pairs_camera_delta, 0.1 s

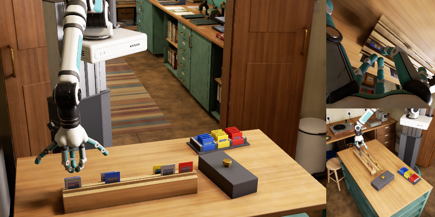R -293 190 1479, 1 92 38, 100 1 -4, 152, tips 0 -119 127, 14 -4 147, 69 95 129, -9 13 147, -15 -5 147. Base. Camera 858, 0 -93 -38

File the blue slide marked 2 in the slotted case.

position x=-9 y=+28 z=+4 rotation rx=-0.1 ry=-0.2 rz=+0.4 grip=+1 thumb thumb_x=+0 thumb_y=+0 thumb_z=+0 index index_x=+0 index_y=+0 index_z=-1 middle middle_x=+0 middle_y=+0 middle_z=+0 ring ring_x=+0 ring_y=+0 ring_z=+0 little little_x=+0 little_y=+0 little_z=+0 | base forward=+0 left=+0 turn_left=+0.0
